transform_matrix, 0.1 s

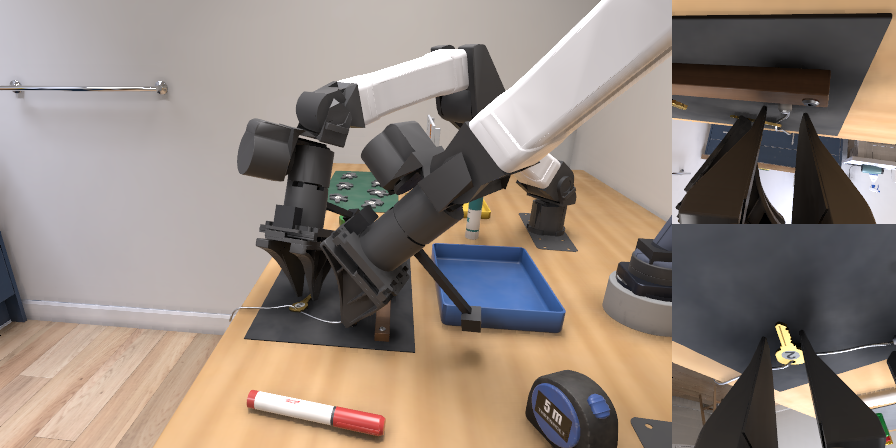R 455 52 16, 7 39 -92, -97 25 3, 23. L 379 108 21, 66 -18 -73, 26 97 0, 25. Camera 304 579 328, 19 -91 -36, -98 -20 0
right matrix: -0.244 -0.967 0.071 0.455 -0.886 0.252 0.389 0.052 -0.394 0.032 -0.919 0.016; gripper: 0.023
left matrix: -0.702 0.257 0.665 0.379 0.186 0.966 -0.177 0.108 -0.688 0.000 -0.726 0.021; gripper: 0.025

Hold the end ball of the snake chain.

right matrix: -0.246 -0.966 0.077 0.455 -0.882 0.256 0.394 0.052 -0.401 0.029 -0.916 0.016
left matrix: -0.702 0.256 0.664 0.379 0.186 0.967 -0.177 0.108 -0.688 -0.001 -0.726 0.015; gripper: 0.022
